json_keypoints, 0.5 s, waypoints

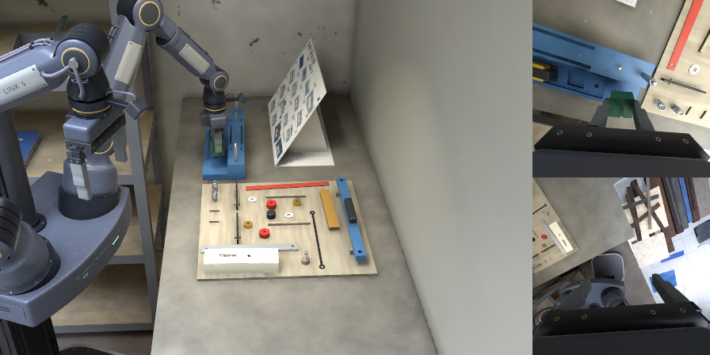R 381 -230 520, 0 0 -100, 0 -100 0, 110. L 258 546 105, 0 -1 -100, 55 -84 1, 39. Base. Camera 934 -1013 1138, -26 78 -56, 95 32 0
{"right": {"points": [380.9, -230.2, 640.3, 380.6, -165.2, 520.3, 380.6, -295.2, 520.2]}, "left": {"points": [257.5, 546.4, 225.4, 273.9, 520.8, 105.6, 241.6, 570.2, 105.2]}, "base": [0.0, 0.0, 0.000]}

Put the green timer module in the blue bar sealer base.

{"right": {"points": [380.4, -229.5, 640.5, 380.3, -164.5, 520.5, 380.3, -294.5, 520.5]}, "left": {"points": [211.1, 647.6, 198.9, 220.7, 624.1, 78.9, 202.6, 671.5, 78.9]}, "base": [0.2, -0.1, -0.001]}
